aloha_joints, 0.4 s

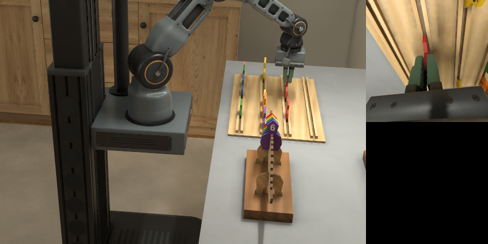R joints -29 35 90 1 55 120, 501 244 92, 0 1 -100, -100 3 0, 6. Torso joints 397. Base. Camera 299 -1675 888, -7 89 -46, 100 9 2
[-0.502, 0.604, 1.578, 0.010, 0.959, 2.097, 0.06, 0.397, 0.000, 0.000, 0.000]

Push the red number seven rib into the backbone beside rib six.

[-0.502, 0.591, 1.572, 0.010, 0.977, 2.097, 0.00, 0.397, 0.000, 0.000, 0.000]
